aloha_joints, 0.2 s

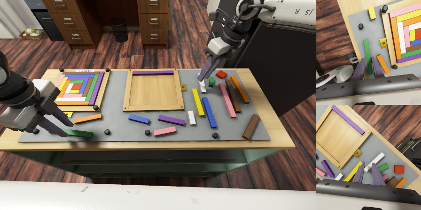R joints 102 34 -110 77 -69 70 1, 565 -175 73, 5 20 -98, 59 -79 -13, 26. L joints 70 79 -73 132 86 -90 -43, 326 314 49, 0 -1 -100, 100 -9 0, 27. Torso joints 303. Base. Head 2 55. Camera 142 2 461, 58 2 -82, 3 -100 0
[1.227, 1.372, -1.277, 2.298, 1.495, -1.577, -0.746, 0.21, 1.782, 0.597, -1.926, 1.340, -1.212, 1.223, 0.026, 0.20, 0.303, 0.000, 0.000, 0.000, 0.029, 0.958]

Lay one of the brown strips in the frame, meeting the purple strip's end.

[1.227, 1.371, -1.278, 2.298, 1.494, -1.578, -0.746, 0.21, 1.799, 0.689, -1.943, 1.386, -1.205, 1.238, 0.129, 0.20, 0.303, 0.000, 0.000, 0.000, 0.030, 0.958]
